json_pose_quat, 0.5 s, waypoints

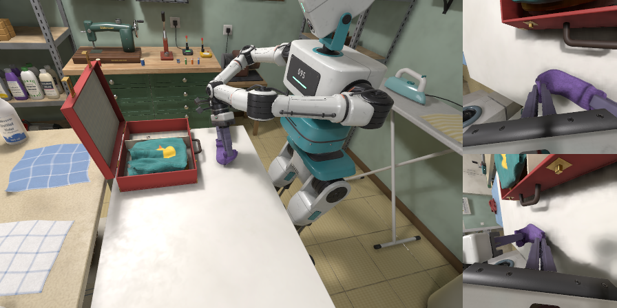R 389 -140 37, 2 82 -57, -19 -56 -81, 4. L 382 -14 52, -12 50 -86, 20 -83 -51, 9. Base. Camera 618 729 681, -24 -74 -63, -96 26 7
{"right": {"position": [0.389, -0.140, 0.037], "rotation": [0.462, -0.882, 0.089, 0.034], "gripper": 0.004}, "left": {"position": [0.382, -0.014, 0.052], "rotation": [0.265, -0.957, -0.111, 0.034], "gripper": 0.009}, "base": [0.000, 0.000, 0.000]}

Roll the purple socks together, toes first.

{"right": {"rotation": [0.463, -0.881, 0.089, 0.034], "gripper": 0.000}, "left": {"position": [0.382, -0.014, 0.047], "gripper": 0.024}}
